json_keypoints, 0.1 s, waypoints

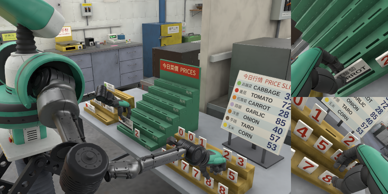R 450 -502 83, 21 -1 -98, 98 -1 21, 17, tips 15 31 124, 24 63 125, 7 63 125, -10 40 66, -22 39 60. L 479 79 89, 13 5 -99, -99 2 -13, 2, tips 15 -38 124, 24 -54 125, 7 -54 125, -10 -42 56, -22 -42 51. Base. Camera -191 -930 662, 59 73 -35, 77 -64 -3
{"right": {"points": [424.1, -501.0, 200.1, 431.7, -501.4, 79.0, 467.9, -501.8, 86.9], "thumb": [15.4, 31.1, 123.9], "index": [24.2, 63.2, 125.0], "middle": [6.6, 63.1, 124.8], "ring": [-9.7, 40.3, 65.8], "little": [-21.6, 39.1, 59.9]}, "left": {"points": [463.7, 73.3, 207.7, 468.6, 79.5, 87.5, 490.1, 79.0, 90.3], "thumb": [15.1, -37.5, 123.9], "index": [23.8, -54.2, 125.1], "middle": [7.1, -54.2, 125.0], "ring": [-10.0, -42.3, 55.9], "little": [-21.7, -41.6, 50.7]}, "base": [0.0, 0.0, 0.000]}

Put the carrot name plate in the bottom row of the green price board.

{"right": {"points": [425.4, -499.5, 172.2, 433.1, -499.9, 51.0, 469.0, -500.3, 58.9], "thumb": [15.5, 31.5, 123.9], "index": [24.2, 62.8, 125.0], "middle": [6.5, 62.7, 124.8], "ring": [-9.7, 40.2, 65.2], "little": [-21.4, 39.1, 59.9]}, "left": {"points": [465.0, 74.8, 191.7, 470.7, 81.0, 71.6, 490.5, 80.6, 74.2], "thumb": [16.0, -47.7, 120.7], "index": [22.7, -49.3, 123.3], "middle": [6.3, -48.4, 122.3], "ring": [-10.1, -42.6, 55.7], "little": [-21.4, -41.7, 50.6]}, "base": [-0.2, 0.7, 0.000]}
